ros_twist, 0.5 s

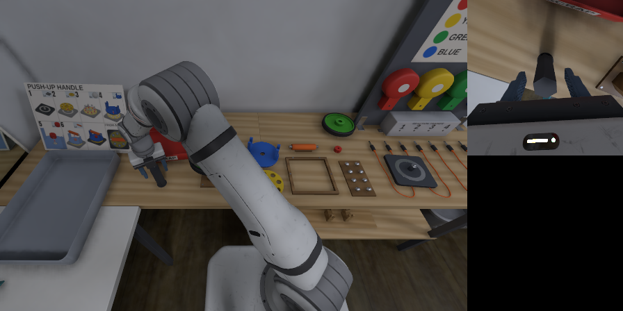R 451 447 89, 0 0 -100, 45 -89 0, 66. Base. Camera 0 150 742, 63 0 -78, -1 -100 0

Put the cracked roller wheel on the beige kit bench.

twist: {linear: {x: 0.006, y: -0.033, z: 0.198}, angular: {x: 0.06, y: -0.24, z: -0.17}}
gripper: {position: 0.066}
cmd_vel: {linear: {x: 0.000, y: 0.000}, angular: {z: 0.000}}
